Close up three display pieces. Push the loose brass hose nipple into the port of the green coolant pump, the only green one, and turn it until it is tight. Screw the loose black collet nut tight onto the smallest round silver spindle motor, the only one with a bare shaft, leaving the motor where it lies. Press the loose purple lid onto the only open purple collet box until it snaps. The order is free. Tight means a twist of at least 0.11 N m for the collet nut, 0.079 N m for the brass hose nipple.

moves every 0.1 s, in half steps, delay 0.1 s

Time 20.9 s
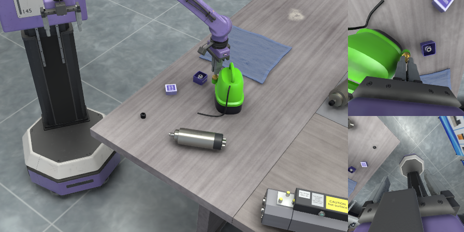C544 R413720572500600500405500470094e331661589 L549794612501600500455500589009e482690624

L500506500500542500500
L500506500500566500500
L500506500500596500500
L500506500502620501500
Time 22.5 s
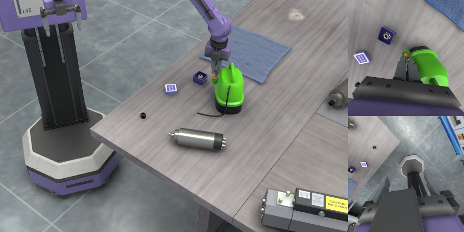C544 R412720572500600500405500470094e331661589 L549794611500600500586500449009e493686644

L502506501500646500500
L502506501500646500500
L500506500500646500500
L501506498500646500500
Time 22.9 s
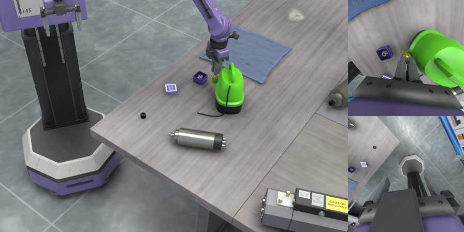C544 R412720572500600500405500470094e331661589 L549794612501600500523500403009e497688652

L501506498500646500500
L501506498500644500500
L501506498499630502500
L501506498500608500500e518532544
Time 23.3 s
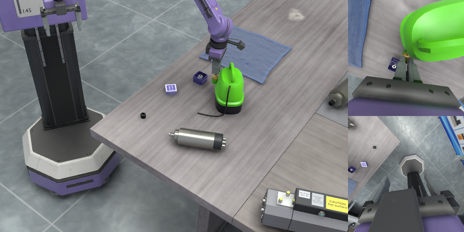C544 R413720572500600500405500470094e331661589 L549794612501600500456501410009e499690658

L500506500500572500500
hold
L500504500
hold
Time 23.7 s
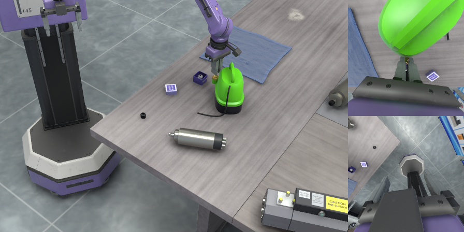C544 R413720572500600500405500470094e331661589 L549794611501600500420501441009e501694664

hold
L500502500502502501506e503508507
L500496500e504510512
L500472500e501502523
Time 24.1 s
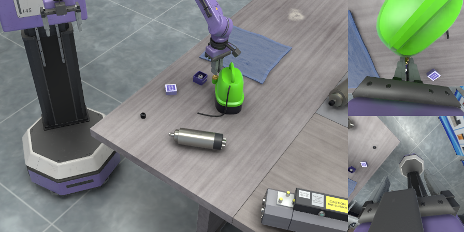C544 R413720572500600500405500470094e330661589 L549794611501600500418501442015e502694664

L498446499500500500500
L498428499
L497424501
L499444502
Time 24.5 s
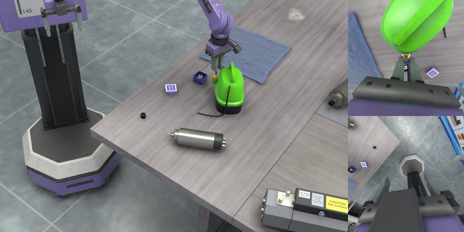C544 R413720572500600500405500470094e331661589 L549787611501600500418500442015e501692668

hold
hold
hold
hold
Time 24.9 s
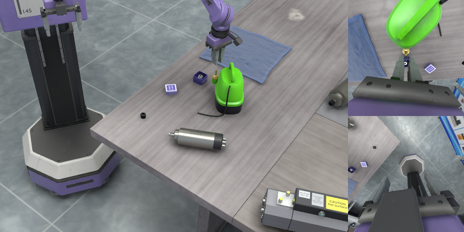C544 R413720572500600500405500470094e331661589 L549781612500600500418501443015e500690669

L498498499
hold
hold
L498498499
hold
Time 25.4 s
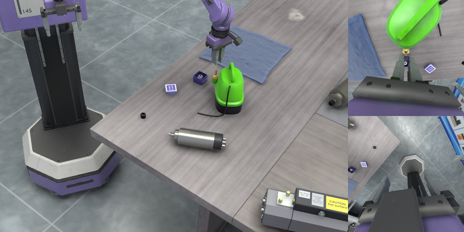C544 R413720572500600500405500470094e331661589 L549781611500600500418501443015e500690669

hold
L500500500500474500500
L500500500500444500500
L500500500500408500500
L498498499500384500500
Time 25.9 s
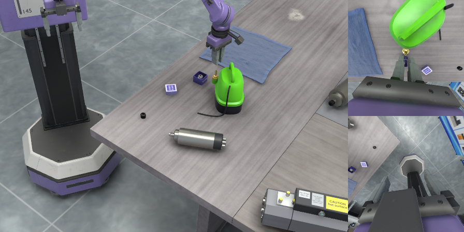C544 R413720572500600500405500470094e331661589 L549781611500600500434500425015e499688667

L498500499498368499500
L500498500498360499500
L499500502500358500500
L500498500500358500500
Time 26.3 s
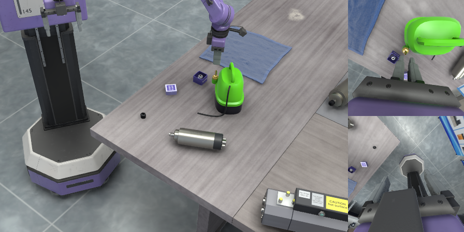C544 R413720572500600500405500470094e331661589 L549781611500600500503500400015e496682660

L500500500500358500500
L501498498500358500500
L500500500500358500500
L500500500500358500500
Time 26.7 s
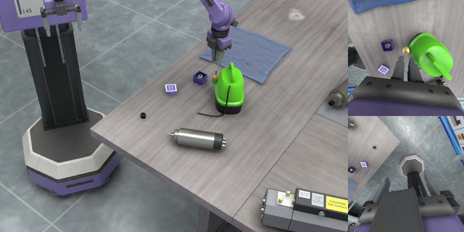C544 R413720572500600500405500470094e331661589 L549781611500600500573500431015e492679651

L499500502500358500500
L500498500500360500500
L500498500500376500500
L500502500500394500500
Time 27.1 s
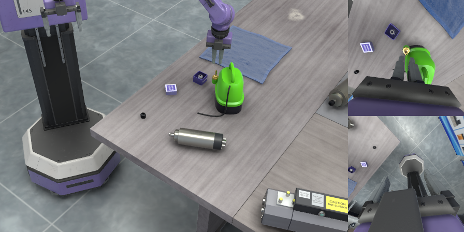C544 R413720572500600500405500470094e331661589 L549781611500600500600500501015e488678644

L500514500500422500500
L499528502500442500500
L500544500500454500500
L500554500500458500500
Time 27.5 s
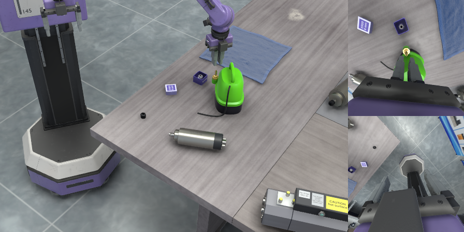C544 R413720572500600500405500470094e331661589 L549784611500600500592500539015e487680639

L500558500500468500500
L499554502500478500500
L500536500
L500520500
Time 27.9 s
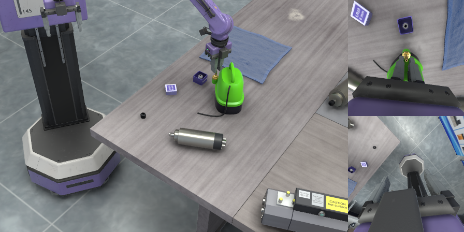C544 R413720572500600500405500470094e331661589 L549793611500600501585500553015e489685637

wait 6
L499500502
hold
hold
hold
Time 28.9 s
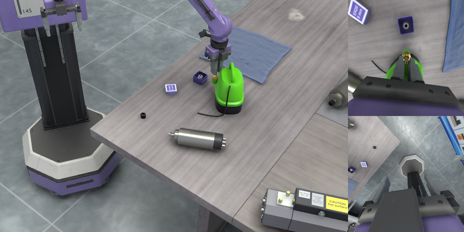C544 R413720572500600500405500470094e331661589 L549794611500600500585500553015e489686637

L500500500500500500485
hold
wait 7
L500500500498504499500
L500502500498508499500
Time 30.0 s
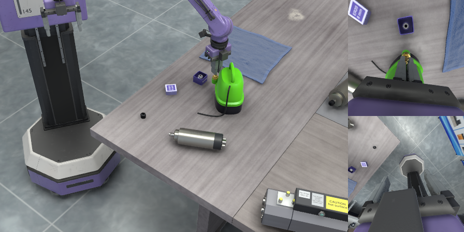C544 R413720572500600500405500470094e331661589 L549794612500600500585500553009e489686637

L500502500500518500500
L500502500500528500500
L500502500500536500500
L500502500500542500500
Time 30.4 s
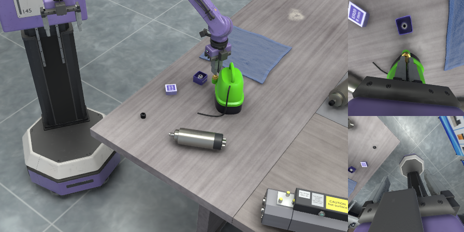C544 R413720572500600500405500470094e331661589 L549794611500600500590500544009e490686638

L500502500500542500500
L500502500500540500500
L500502500500532500500
L500502500500522500500
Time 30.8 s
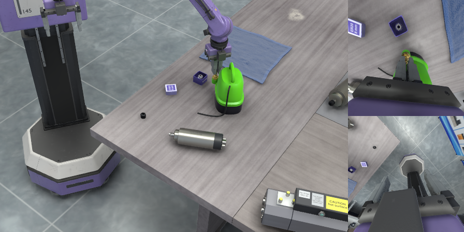C544 R413720572500600500405500470094e331661589 L549794611500600500597500526009e491686640

hold
L500502500500506500500
hold
hold
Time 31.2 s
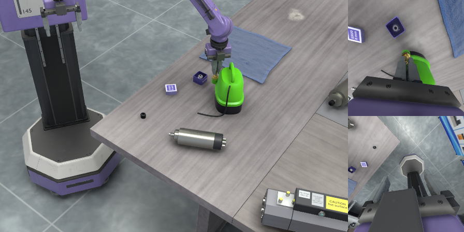C544 R413720572500600500405500470094e331661589 L549794611500600500599500516009e491686641

hold
L500500500500500500510
L500494500500500500506
L500474500
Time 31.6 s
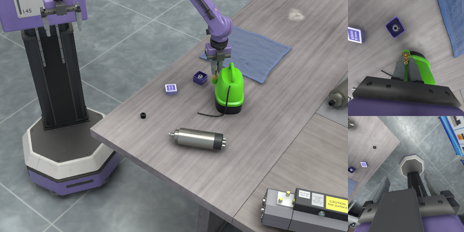C544 R413720572500600500405500470094e331661589 L549794612500600500599500516019e491685641

L500448500
L500428500
L497424501
L497444501
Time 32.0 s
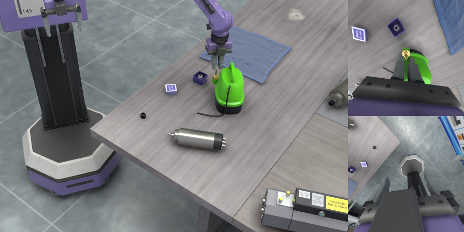C544 R413720572500600500405500470094e331661589 L549785611501600500599500516015e489680642

hold
L500488500
hold
hold
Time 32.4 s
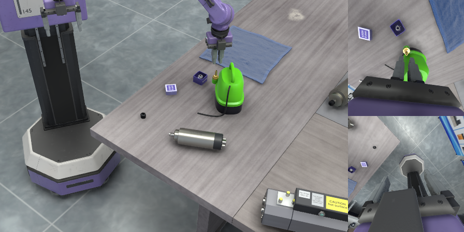C544 R413720572500600500405500470094e331661589 L549781611500600500599500516015e487678643

hold
L490504508500502500540
L479512517500502500540
L456526533500502500540
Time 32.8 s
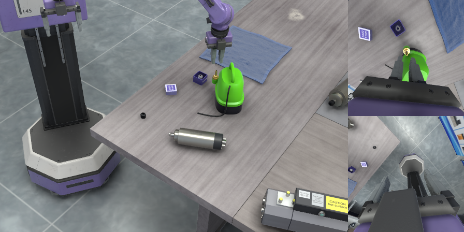C544 R413720572500600500405500470094e331661589 L548781612500600500599500516035e487678643

L432538546500502500515
L411550553
L396556550500504500500
L387562534
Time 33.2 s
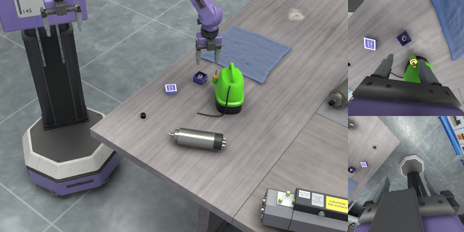C544 R413720572500600500405500470094e331661589 L536789620501600500599499515066e484672646

L383566515502504501500
L385566484502504501500
L391564461502504501500
L399558443500504500500
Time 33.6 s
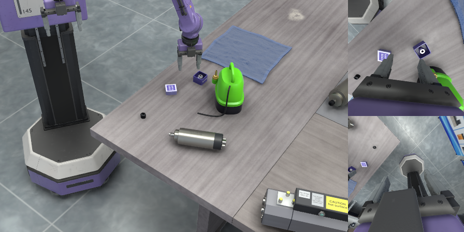C544 R413720572500600500405500470094e331661589 L517799619501600500599499512066e481672641

L410552436
L429540444
L449530458499502502500
L471516475
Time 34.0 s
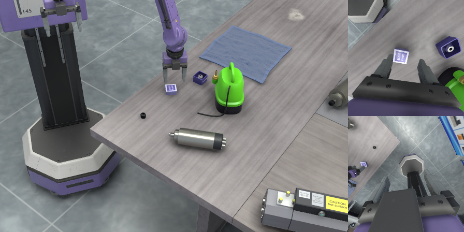C544 R413720572500600500405500470094e331661589 L505807610501600500599499511066e477675631

hold
hold
hold
L500500500
hold
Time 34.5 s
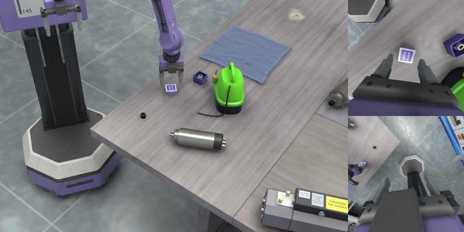C544 R413720572500600500405500470094e331661589 L503807609500600500599500510066e477676630

L502506501
L501518503
L501534506
L499548504500502500500
L499550504
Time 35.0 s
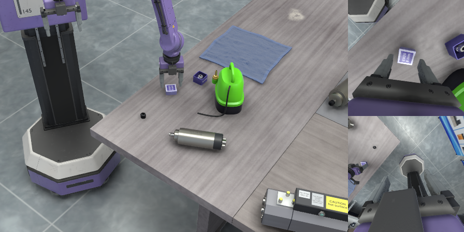C544 R413720572500600500405500470094e331661589 L503812609500600500599500510066e479679629

L499540502
L499526502
hold
L500504500
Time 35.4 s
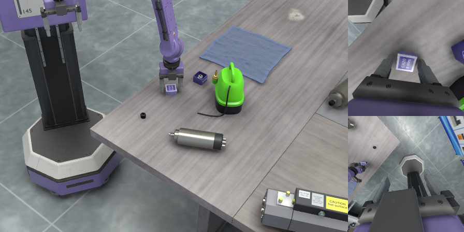C544 R413720572500600500405500470094e331661589 L503817609500600500600500510066e481683628

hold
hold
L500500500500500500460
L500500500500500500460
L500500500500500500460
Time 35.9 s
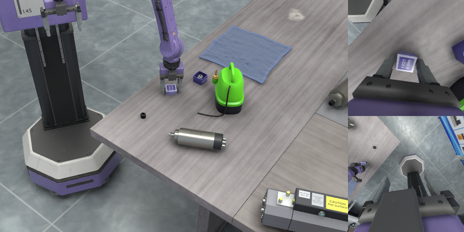C544 R413720572500600500405500470094e331661589 L503817609500600500600500510045e481683628

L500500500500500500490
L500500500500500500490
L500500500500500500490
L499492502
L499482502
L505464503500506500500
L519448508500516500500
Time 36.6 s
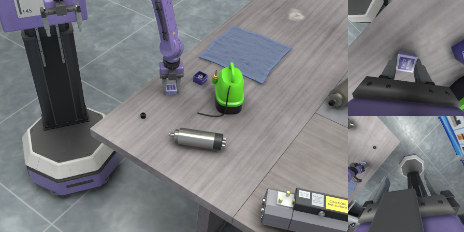C544 R413720572500600500405500470094e331661589 L503816610500600500600500510045e480682629

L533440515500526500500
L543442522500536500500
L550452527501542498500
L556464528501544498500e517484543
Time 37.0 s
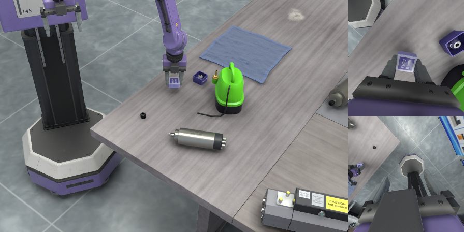C544 R413720572500600500405500470094e331661589 L507808611500600500600500498046e481676634

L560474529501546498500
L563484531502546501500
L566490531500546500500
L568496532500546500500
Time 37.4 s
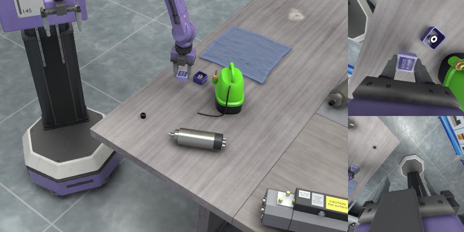C544 R413720572500600500405500470094e330661589 L518803617500600500595500470046e486675644

L568500532500544500500
L563500531501542498500
L554500527501536498500
L540500520501528498500
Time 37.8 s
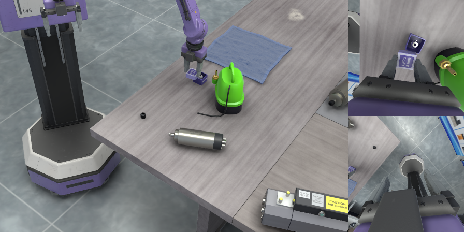C544 R413720572500600500405500470094e330661589 L527803621500600500587500450045e490678650

L525500513500518500500
L513500506
hold
hold
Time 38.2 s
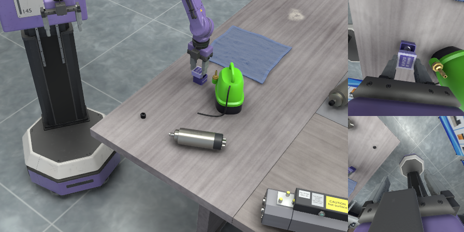C544 R413720572500600500405500470094e330661589 L533803624500600500579500439045e493680653

hold
L504508508
L510518514
L514530519
L513536516
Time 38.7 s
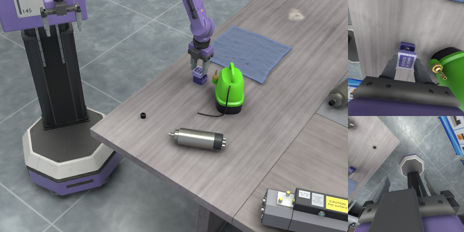C544 R413720572500600500405500470094e331661589 L533803625500600500579500439045e494681654

L508534510
L504528505
L501534503
L502540501500500500500
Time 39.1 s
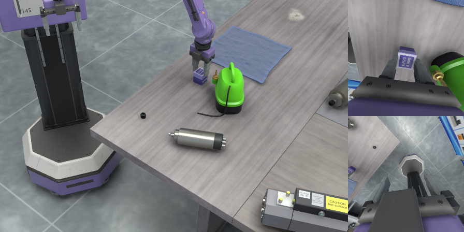C544 R412720572500600500405500470094e331661589 L535807627500600500579500439045e496684654

L502546501
L501548503
hold
L501542503
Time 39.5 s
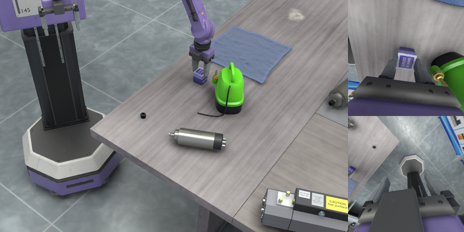C544 R411720572501600500405501470094e331661589 L535807627502600500579499439046e496685654

L501530503
L501518503
L501514503
hold
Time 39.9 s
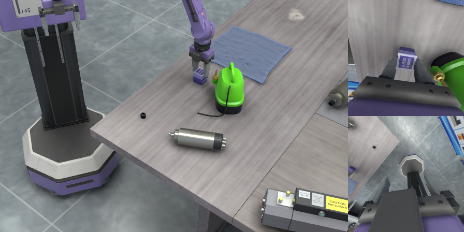C544 R412720572500600500405500470094e330661589 L535808627502600500579499439045e495684654

hold
hold
hold
L500506500
L500498500
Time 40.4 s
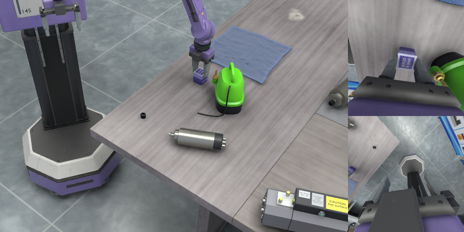C544 R412720572500600500405500470094e330661589 L535808627502600500579499439045e495684654

L498492499
L498486499
hold
hold
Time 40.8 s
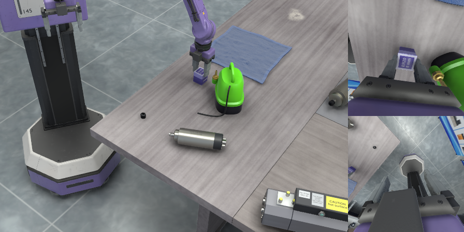C544 R413720572500600500405500470094e331661589 L535806626500600500579500439045e495683655

hold
L500498500
hold
hold
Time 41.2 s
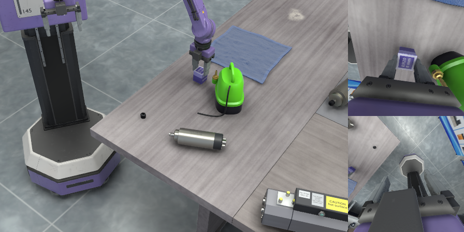C544 R413720572500600500405500470094e331661589 L535806626500600500579500439045e495683655

hold
L500504500
L500508500
L500512500
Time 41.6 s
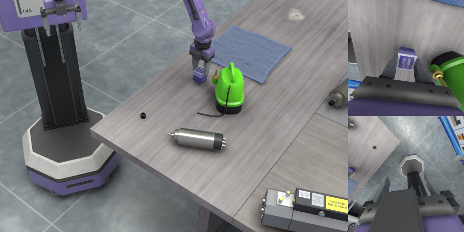C544 R413720572500600500405500470094e331661589 L535806627500600500579500439045e495683655

L500510500
hold
hold
hold
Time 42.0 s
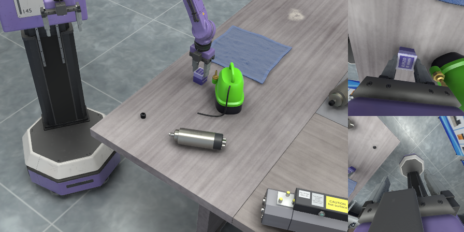C544 R413720572500600500405500470094e331661589 L535808627500600500579500439045e495684654

hold
L500500500500500500513
hold
hold
hold
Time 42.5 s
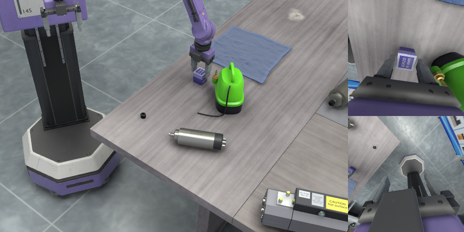C544 R413720572500600500405500470094e331661589 L535808626500600500579500439058e495684654

L500492500
L500478500
L487460491496496502500
L466448475489484505500
L446446456483474508500
